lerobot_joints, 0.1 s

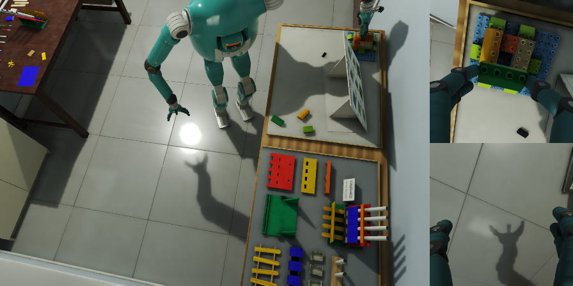R joints 8 43 -59 58 -150 17 131, 72 -418 340, 0 -1 -100, 1 100 -1, 126, tips 0 -75 146, 12 74 147, -12 74 147. L joints 121 137 -116 98 -92 73 -34, 253 699 907, 6 20 -98, 94 -33 -1, 62, tips 0 39 146, 12 -35 150, -12 -45 147. Torso joints 427. Base. Camera 1255 -310 2304, -41 3 -91, 30 95 -10
{"right_j1.pos": 8.4, "right_j2.pos": 43.4, "right_j3.pos": -59.5, "right_j4.pos": 57.9, "right_j5.pos": -149.5, "right_j6.pos": 17.0, "right_j7.pos": 131.3, "right_grip.pos": 100, "right_thumb_x.pos": 0.0, "right_thumb_y.pos": -74.9, "right_thumb_z.pos": 145.6, "right_index_x.pos": 11.5, "right_index_y.pos": 73.7, "right_index_z.pos": 146.7, "right_middle_x.pos": -11.5, "right_middle_y.pos": 73.7, "right_middle_z.pos": 146.7, "left_j1.pos": 120.6, "left_j2.pos": 136.9, "left_j3.pos": -115.7, "left_j4.pos": 97.8, "left_j5.pos": -92.1, "left_j6.pos": 72.9, "left_j7.pos": -34.4, "left_grip.pos": 49, "left_thumb_x.pos": 0.0, "left_thumb_y.pos": 38.9, "left_thumb_z.pos": 146.1, "left_index_x.pos": 11.5, "left_index_y.pos": -35.2, "left_index_z.pos": 149.7, "left_middle_x.pos": -11.5, "left_middle_y.pos": -45.3, "left_middle_z.pos": 146.6, "t1.pos": 427.3, "forward.pos": 0.0, "left.pos": 0.0, "turn_left.pos": 0.0}

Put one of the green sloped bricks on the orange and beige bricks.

{"right_j1.pos": 8.3, "right_j2.pos": 43.7, "right_j3.pos": -59.2, "right_j4.pos": 58.4, "right_j5.pos": -149.8, "right_j6.pos": 17.3, "right_j7.pos": 131.4, "right_grip.pos": 100, "right_thumb_x.pos": 0.0, "right_thumb_y.pos": -74.9, "right_thumb_z.pos": 145.6, "right_index_x.pos": 11.5, "right_index_y.pos": 73.6, "right_index_z.pos": 146.8, "right_middle_x.pos": -11.5, "right_middle_y.pos": 73.6, "right_middle_z.pos": 146.8, "left_j1.pos": 116.2, "left_j2.pos": 138.7, "left_j3.pos": -116.6, "left_j4.pos": 100.6, "left_j5.pos": -92.0, "left_j6.pos": 68.3, "left_j7.pos": -33.9, "left_grip.pos": 38, "left_thumb_x.pos": 0.0, "left_thumb_y.pos": 24.0, "left_thumb_z.pos": 143.8, "left_index_x.pos": 11.5, "left_index_y.pos": -16.1, "left_index_z.pos": 145.8, "left_middle_x.pos": -11.5, "left_middle_y.pos": -45.2, "left_middle_z.pos": 146.5, "t1.pos": 426.1, "forward.pos": 0.2, "left.pos": -0.1, "turn_left.pos": 0.0}
